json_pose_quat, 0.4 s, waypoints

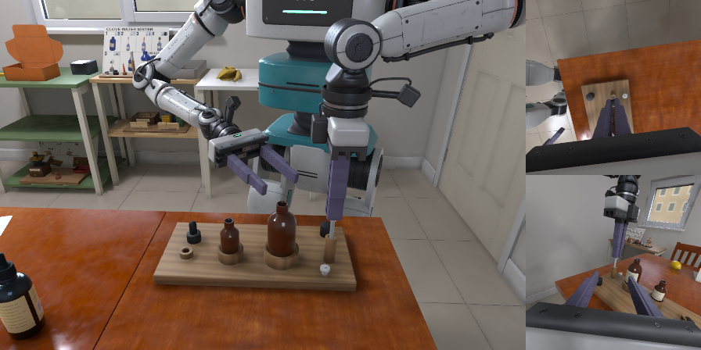R 382 38 109, 48 86 -19, 87 -49 0, 68. L 464 172 125, 0 0 -100, 93 38 0, 7. Base. Camera 974 274 446, -81 -37 -45, -41 91 0
{"right": {"position": [0.382, 0.038, 0.109], "rotation": [0.323, -0.665, -0.389, -0.549], "gripper": 0.068}, "left": {"position": [0.464, 0.172, 0.125], "rotation": [0.000, 0.559, 0.829, 0.000], "gripper": 0.007}, "base": [0.000, 0.000, 0.000]}

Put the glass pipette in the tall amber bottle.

{"left": {"position": [0.466, 0.166, 0.209], "rotation": [0.001, 0.393, 0.920, -0.001], "gripper": 0.000}}
